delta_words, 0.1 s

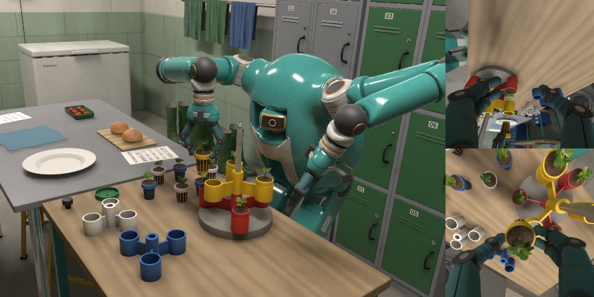R -42 441 1148, 0 100 1, 99 0 -17, 44, tips 0 -31 145, 12 30 147, -12 30 147. L 203 475 960, -38 90 21, -48 0 -88, 61, tips 0 40 146, 12 -39 147, -12 -39 147. Base. Camera 675, 1 35 94, 100 -3 0

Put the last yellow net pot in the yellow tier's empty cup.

R right 25 down 7 near 21 tipaway 0 close 14t500509498i500493499m500494499 L up 1 tipaway 0 open 1t500501500i500500500m500499500 B500500500
